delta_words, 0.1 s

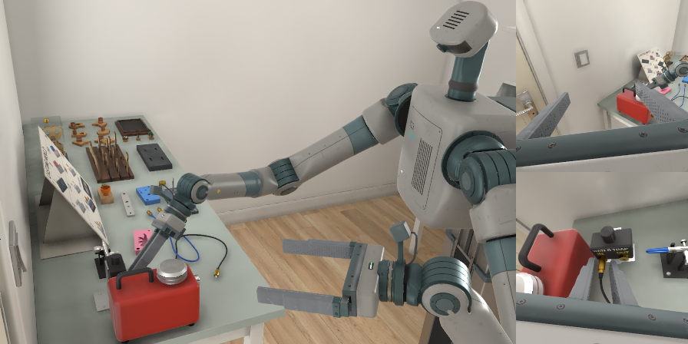R -271 759 1027, -51 66 -55, -38 41 83, 28. L 60 477 668, -93 16 33, 32 -4 95, 128. Base. Camera 847, 2 41 91, 100 -6 0

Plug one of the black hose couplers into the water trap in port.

R right 7 down 3 away 1 tipaway 3 ccw 3 tipright 7 L left 1 near 1 tipaway 0 B500500500
